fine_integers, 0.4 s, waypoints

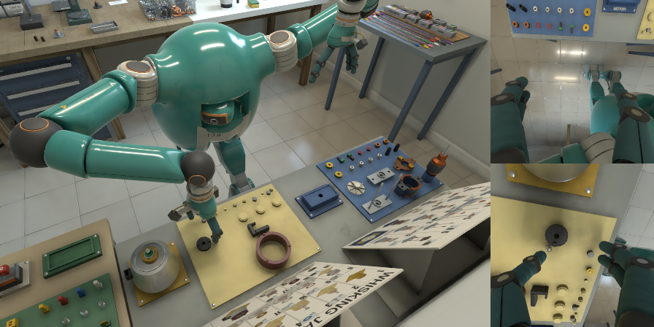R 441 -200 43, -4 -2 -100, -97 -23 5, 80, tips 0 -49 145, 12 48 147, -12 48 147. L 259 314 274, 0 0 -100, 0 -100 0, 126, tips 0 75 145, 12 -74 147, -12 -74 147. Base. Camera 849 -295 709, -61 32 -72, 46 89 1
44076,-19965,4324,24295,-19284,-389,7952,0,-4863,14523,1152,4801,14678,-1151,4795,14693,25880,31377,27398,-31410,-22,73,12610,0,7514,14545,1152,-7403,14656,-1151,-7404,14655,0,0,0

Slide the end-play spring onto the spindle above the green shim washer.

43732,-20110,4341,24254,-19262,-438,7953,0,-4825,14588,1152,4791,14686,-1152,4739,14689,25860,31377,27425,-31410,-23,71,12610,0,7514,14545,1151,-7403,14656,-1152,-7404,14655,-3,3,0
